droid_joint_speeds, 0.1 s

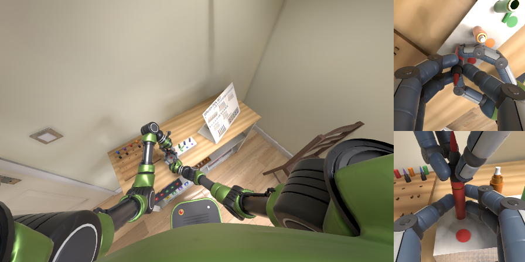R joints -39 2 53 137 -37 -51, 501 130 66, 91 39 -11, 40 -92 0, 8, tips 0 -13 145, 12 12 146, -12 12 146. L joints -5 11 88 36 -110 77, 504 130 111, 2 4 -100, -46 -89 -5, 3, tips 0 12 144, 12 -10 146, -12 -7 146. Torso joints 747. Base. Camera 103 -10 939, 53 -8 -84, -15 -99 0

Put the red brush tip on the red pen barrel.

[0.00, 0.00, 0.00, 0.00, 0.00, 0.00, 1.00, 0.000, 0.000, 0.000, 0.000, 0.000, 0.000, 0.000, 0.000, 0.000, 0.01, 0.01, -0.01, 0.00, -0.04, -0.10, 1.00, 0.000, 0.000, 0.000, 0.000, 0.000, 0.000, 0.000, -0.011, 0.004, 0.000, 0.000, 0.000, 0.00]
